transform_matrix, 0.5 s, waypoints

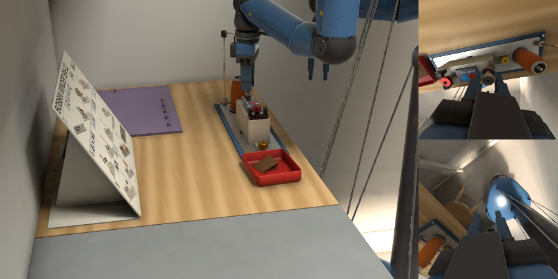R 258 -186 911, 0 0 -100, -94 -34 0, 33. L 361 82 949, 0 0 -100, 31 -95 0, 34. Base. Camera -351 1471 1480, 47 -78 -41, -86 -51 -3
right matrix: 0.340 -0.940 0.000 0.258 -0.940 -0.340 -0.002 -0.186 0.002 0.000 -1.000 0.911; gripper: 0.033
left matrix: 0.949 0.314 0.000 0.361 0.314 -0.949 0.002 0.082 0.001 -0.002 -1.000 0.949; gripper: 0.034
base: 0.000 0.000 0.000

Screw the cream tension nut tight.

left matrix: 0.196 0.981 -0.003 0.362 0.981 -0.196 0.002 0.082 0.001 -0.004 -1.000 0.948
